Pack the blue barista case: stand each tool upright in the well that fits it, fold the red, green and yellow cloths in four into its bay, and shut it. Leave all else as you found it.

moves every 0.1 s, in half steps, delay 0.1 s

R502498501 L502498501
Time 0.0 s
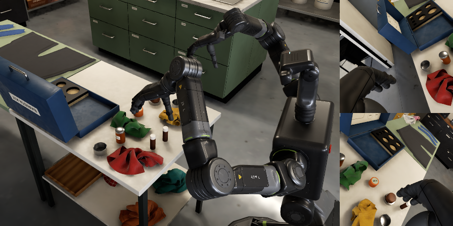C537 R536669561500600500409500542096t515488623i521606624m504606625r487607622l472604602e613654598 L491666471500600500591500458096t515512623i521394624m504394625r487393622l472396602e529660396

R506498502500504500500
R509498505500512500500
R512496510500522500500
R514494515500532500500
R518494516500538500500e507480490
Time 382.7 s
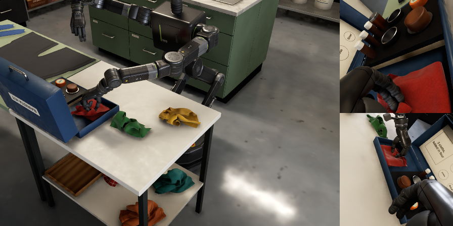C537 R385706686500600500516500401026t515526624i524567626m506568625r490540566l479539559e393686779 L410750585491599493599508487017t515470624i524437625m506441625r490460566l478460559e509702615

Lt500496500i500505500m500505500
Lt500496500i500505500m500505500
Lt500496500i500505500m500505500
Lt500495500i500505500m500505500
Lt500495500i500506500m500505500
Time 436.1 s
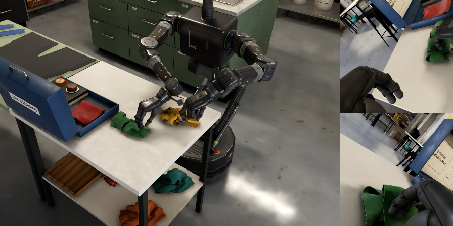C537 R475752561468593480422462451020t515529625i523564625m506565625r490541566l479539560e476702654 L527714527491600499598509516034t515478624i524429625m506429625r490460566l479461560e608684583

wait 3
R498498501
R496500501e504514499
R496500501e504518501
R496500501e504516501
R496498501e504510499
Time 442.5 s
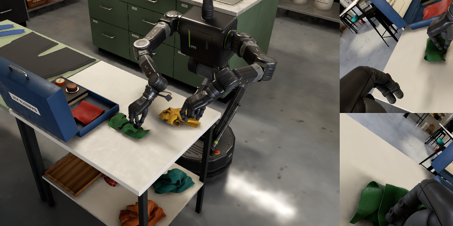C537 R469754559488599489427484434000t514538625i524551626m507553626r490540566l478539559e469707658 L527714527491600499598509516034t515478624i524429625m506429625r490460566l479461560e608684583

R499502502t501508499
Rt501509497i499498499m499496498
Rt502516494i497493498m499493496r500500498l501500498
Rt503523490i496490496m498490494r500500497
Rt503523490i496490496m498489493r500500497l501501497
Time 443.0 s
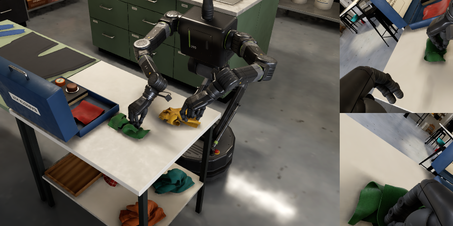C537 R468754559488599489427484434000t515542625i524547625m507549626r490540565l479539559e469707658 L527714527491600499598509516034t515478624i524429625m506429625r490460566l479461560e608684583

Rr500500497
Rt504519491r500500497l500500498
Rr500500497l500500498
Rm497491495r500500497l500500498
R501500504l500501498
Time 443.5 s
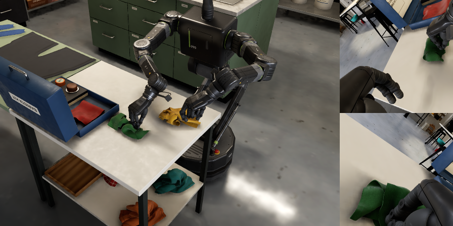C537 R468754559488599489427484434000t515545624i523549625m508547625r490540560l479540555e469707658 L527714527491600499598509516034t515478624i524429625m506429625r490460566l479461560e608684583

R501498504r500501498l500501498
R499494504l500501498
R499488504r499501498l500501498
R499484504
R499480504r500501499
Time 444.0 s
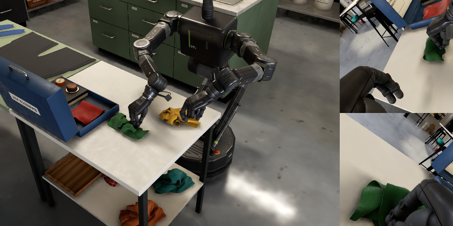C537 R468753559488599489427484434000t515545624i522549625m507547625r490541557l478541552e469706658 L527714527491600499598509516034t515478624i524429625m506429625r490460566l479461560e608684583

R499480504r500502499
R499482504
R498482506e501486498
R498482506
R497482503t500499500i501501500m499503500r500500501l500500501
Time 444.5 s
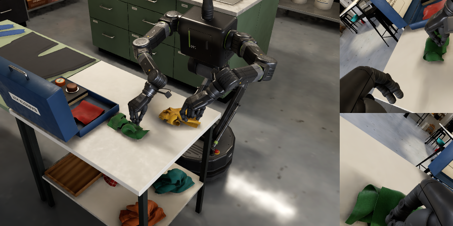C537 R468749560488599489427484434000t515545624i522549625m507547625r490543556l478542551e468704658 L527714527491600499598509516034t515478624i524429625m506429625r490460566l479461560e608684583

R499486504r500498504l501499504
R499488504t500503499i500499499m499501499r500498506l501498505
Rt501508498i499497499m499497498r500500501l501500500
Rt500503500i501500500m500500499r500501498
Rt500501499i501501500m500501500r500500499l500500499
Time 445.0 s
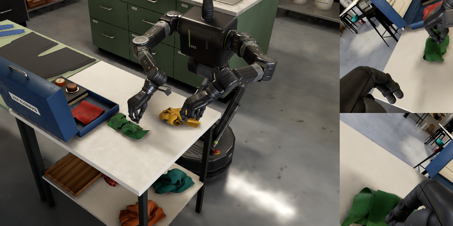C537 R468746560488599489427484434000t515544624i523549625m506549625r490541560l479540555e467702659 L527714527491600499598509516034t515478624i524429625m506429625r490460566l479461560e608684583

Rt500499499i501501500r500499502l500499502
Rr500499504l500499504
Rt500501499
Rt500502499m499500500
R499496502498498501500t500498500i502507502m500504501
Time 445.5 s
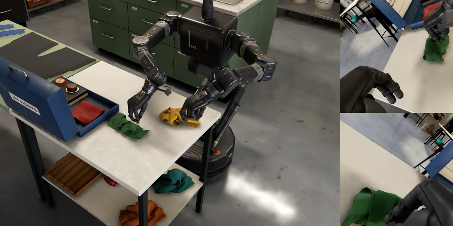C537 R468746560488599489427484434000t515544623i524548625m506550625r490541562l478540556e467702659 L527714527491600499598509516034t515478624i524429625m506429625r490460566l479461560e608684583

R501492502496494505500t500488501i503514502m500513502r500500502l500500501
R501492502494492507500t499478501i501523501m500517501r500499503l500500502
R503492503492490506500t500480500i501516499m500519500
R501494502494490507500t500488500i499510498m500512500r500500502
R499496502494490505500i499507499
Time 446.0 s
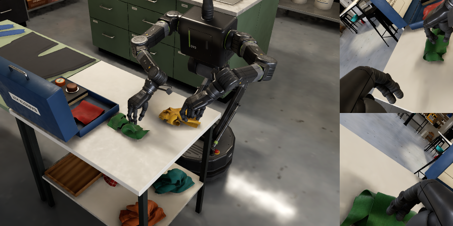C537 R468745560485598485431479431026t514525624i526566627m505567626r490540565l478540559e465703660 L527714527491600499598509516034t515478624i524429625m506429625r490460566l479461560e608684583

R499498502497492503500i499504500m500501500l501499501
R499502502
R499504502m501499499
R499508502t501501500i499499499
R499512504
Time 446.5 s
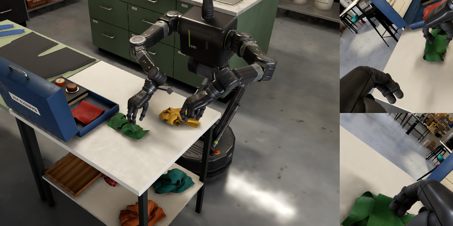C537 R468746559484597482436475428037t514521624i525572626m506573626r490540566l479539560e463703661 L527714527491600499598509516034t515478624i524429625m506429625r490460566l479461560e608684583

R499514504i499500500
R499516504
R499516502
R501516502
R499514502
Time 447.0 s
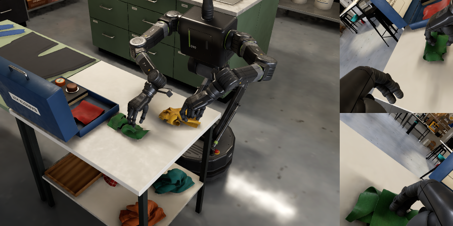C537 R468750559484597482435476428036t515521624i524572626m506572625r490540566l479539560e463706661 L527714527491600499598509516034t515478624i524429625m506429625r490460566l479461560e608684583

R499514504
R499510504
R501506504
Rt500500501
R499502502
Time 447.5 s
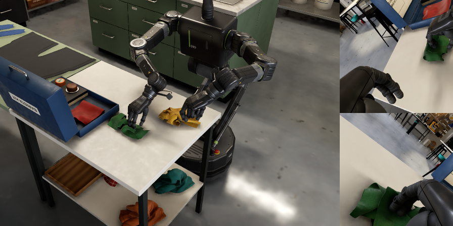C537 R468753559484597482436475428035t515522624i524572626m506572625r490540566l479539560e464708661 L527714527491600499598509516034t515478624i524429625m506429625r490460566l479461560e608684583

hold
hold
hold
R498504501498500501500t500504500i500495500m500496500
R496504499t500505500i500494500m500495500
R494504498497500503500t500505500i500494500m500495500
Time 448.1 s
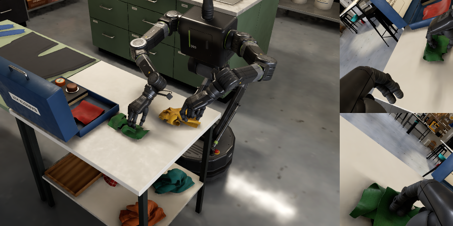C537 R468753559484597481436475428033t515523625i524571626m506571625r490540566l479539560e464708661 L527714527491600499598509516034t515478624i524429625m506429625r490460566l479461560e608684583

R494502498494500505500t500505500i500494500m500495500
R496502499494500505500t500504500i500494500m500495500
R498502499494500505500t500504500i500494500m500495500e501498498
R498502499494500507500t500504500i500494500m500495500
R496502501494500507500t500504500i500494500m500495500
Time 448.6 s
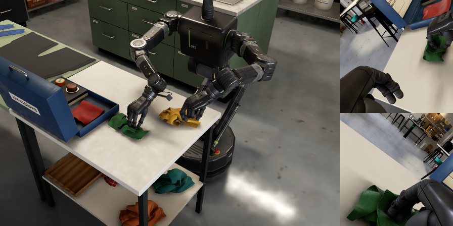C537 R467753558481596478436471429016t515531624i524561626m506563625r490540566l479539560e464708661 L527714527491600499598509516034t515478624i524429625m506429625r490460566l479461560e608684583

R494502500494500507500t500504500i500493499m500495500
R496500501492500506500t500504500i500493499m500495500
R498500499492500506500t500504500i500494500m500495500
R498500499492500506500t500504500i500495500m500495500
R498500501t500505500i500494499m500494500
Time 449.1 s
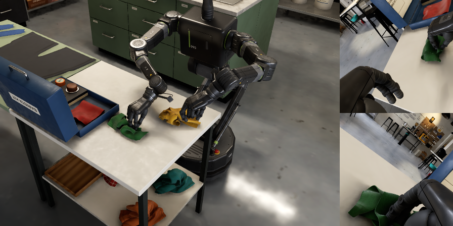C537 R466753557476593472438463431003t515536625i524552626m506556626r490540566l479539560e463709662 L527714527491600499598509516034t515478624i524429625m506429625r490460566l479461560e608684583

Rt500506500m500494500
Rt500502499m500493499
Rt501512496i497493497m499493496r500500499l500500499
Rt502520493i495490496m498490494r500500497l500500497
Rt503527490i495487495m498488493
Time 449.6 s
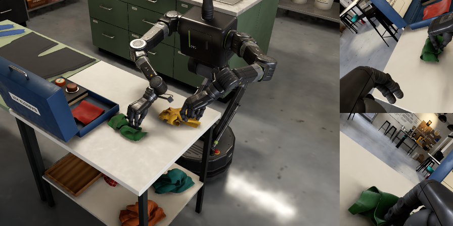C537 R466753557474592470439461431000t515537625i525550625m507552627r490540566l479539559e463709662 L527714527491600499598509516034t515478624i524429625m506429625r490460566l479461560e608684583

Rm499487493r500500497l501500497
Rr500500497l501501497
R499500502
Rr500500497l500500498
Rl500500498
Rr499500497l500500498
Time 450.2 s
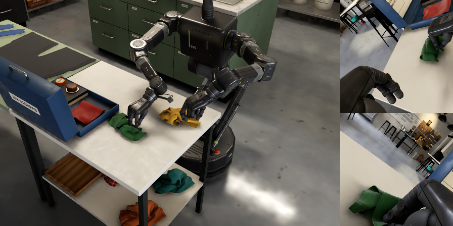C537 R466753557474592470439461431000t515539625i527548625m504548625r491540560l479540554e463709662 L527714527491600499598509516034t515478624i524429625m506429625r490460566l479461560e608684583

Rl500501498
R499498504r500501498
R499494504l500501499
R497488503502502499500r500501499l500501499
R498480501503502497500r499501499
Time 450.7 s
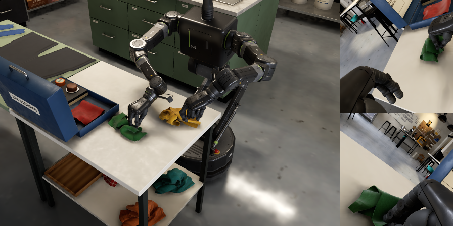C537 R466753557474592471439461431000t515539625i527548625m504548625r490541557l479541551e463709662 L527714527491600499598509516034t515478624i524429625m506429625r490460566l479461560e608684583

R497474503503500497500
R495474503503500497500r500502499
R495474503503500497500
R497476503503500497500
R497476503503500497500
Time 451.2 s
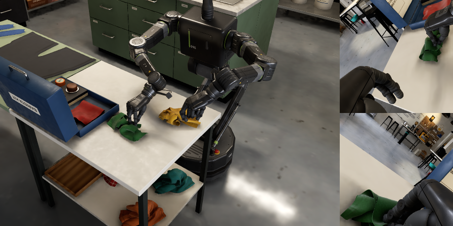C537 R465748557477594474437465430000t515539625i527548625m504548625r490543556l478541551e463706662 L527714527491600499598509516034t515478624i524429625m506429625r490460566l479461560e608684583

R497476503503500497500
R497478503503500497500
R497482503
R497488503502500499500
hold
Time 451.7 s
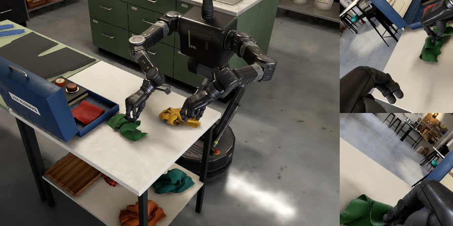C537 R464743557479595476437468429000t515539625i527548625m504548625r490543556l478541551e462703662 L527714527491600499598509516034t515478624i524429625m506429625r490460566l479461560e608684583

hold
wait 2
R497496503500492500500 L492500506499502502500t500497500i500503500m500503500
R494492505500484500500e482492511 L485504510499506502500i500501500m500502500
R490490505501476498500 L475508516499510504500t501490498i499504499m500505498r500500498l500500499
R488488507501470498500 L468510518499514504500t500499500i500501500m500501500r500501500l500501500
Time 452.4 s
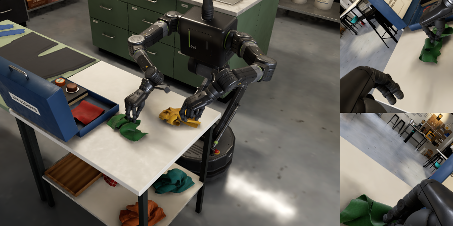C537 R464743557480595476441469426000t515539625i527548625m504548625r490543556l478541551e460702663 L526715527491600499598509515030t515476624i524430625m506430625r490460566l479461560e607685583

R488488507502466499500 L465514519500516506500t500493498i499504499m500504499r500500499l500500499
R486488504502464499500 L465516519500516506500t499503501i500500501m500500501r500500501l500500501
R489486503501464498500 L465514519500514506500t500497500i500501500m500501500l501500500
R488486505501464498500 L465514519498514506500t501492498i500504499m500504499r500499498l500500498
R488488507502466499500 L463514520498514506500t500502500i501500500m500499500r500500501l501500500
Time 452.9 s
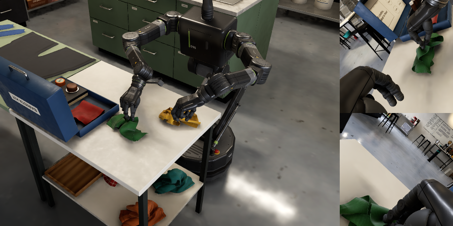C537 R461740558489596473464471411000t515539625i527548625m504548625r490543556l478541551e452702669 L517719531486599500599514502023t515471624i523433625m506433625r490460566l479461559e602689582

R488488507502466499500 L458518521500514506500i500499501r500500501l500500501
R488490505501466498500e491494508 L449524525500514506500t499507502m500497501
R489492503500464500500 L441532531502516509500
R488494505502464501500 L436536535502516509500
R490496505502466501500 L436538534502514509500
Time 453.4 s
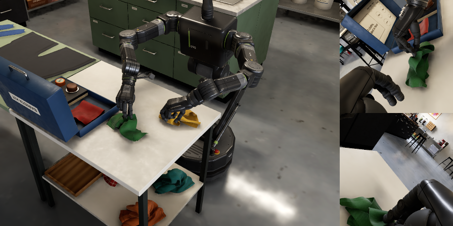C537 R458738558498596473493473404000t515539625i527548625m504548625r490543556l478541551e449700673 L505725537480598503597520489026t515473624i523433626m507433625r490460566l479461560e593693582

R491494504502466501500 L434534533500514508500e443520509
R491494504502466501500 L437534532500514508500e439516509
R492494506502464501500 L436534534502514509500
R492496506502466501500 L439536532502514509500
R493494504500472500500 L449528527500512506500
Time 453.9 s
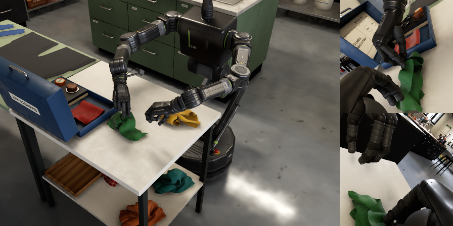C537 R456737559506597476522475406000t514539625i527548625m504548625r490543556l478541551e452703670 L488735544474596507593527477026t515474625i523433626m507432625r490460566l479461560e580699584

R497494503500478500500 L463518520501508504500
L482508513
hold
hold
hold
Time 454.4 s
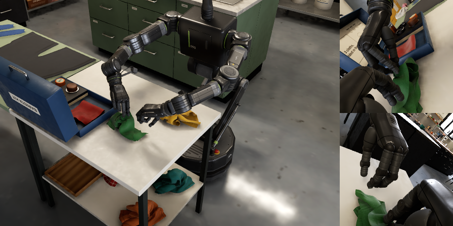C537 R455737559510597477536475410000t514539625i526547625m504548625r490543556l478541551e457702666 L479740548471595510591531471026t515474625i523433626m507432625r490460566l479461560e570702587

hold
hold
R500498506 L503496503
hold
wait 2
L501504502494502505500
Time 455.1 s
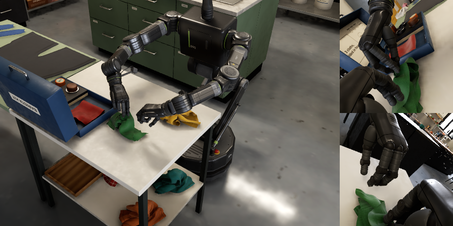C537 R455737559510597477536475410000t514539625i526547625m504548625r490543556l478541551e456702666 L480739548471595510591531472026t515474625i523433626m507432625r490460566l479461560e570702587

L499514502490504507500
L498526499483508510500
L494532498480510513500
L496534499480508511500
L498528499485504508500
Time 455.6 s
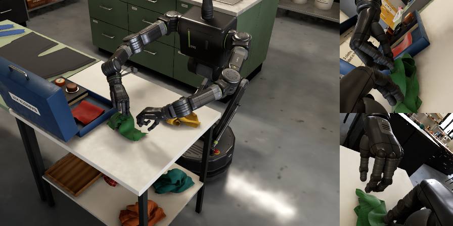C537 R455737559510597477536475410000t514539625i526547625m504548625r490543556l478541551e456702666 L478745547463593500586534463026t515474625i523433626m507432625r490460566l479461560e572706587

L499522502490502505500
L499518502497502503500
L499514504
L499514504
L501512504
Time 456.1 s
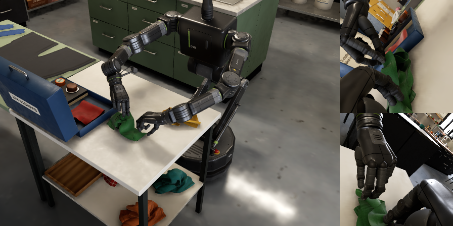C537 R455737559510597477536475410000t514539625i526547625m504548625r490543556l478541551e456702666 L478751546460592496584535459026t515474625i523433626m507432625r490460566l479461560e573711587

L501508504
hold
L501500502
hold
Lt501501500
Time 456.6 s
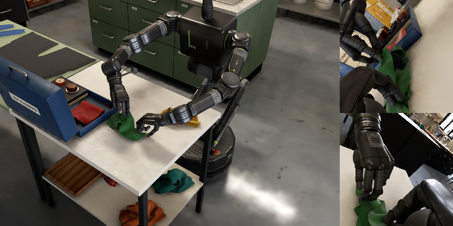C537 R455737559510597477536475410000t514539625i526547625m504548625r490543556l478541551e456702666 L478753546460592496584535459025t515473624i523433626m507432625r490460566l479461560e572712588

hold
L499500504t500495500i500506500m500505500
L494500505
L494500505i500507500m500505500
L494498505t500496500i500506500m500505500
L499498504t500496500i500506499m500505500
L498500506t500496500i500507499m500505500
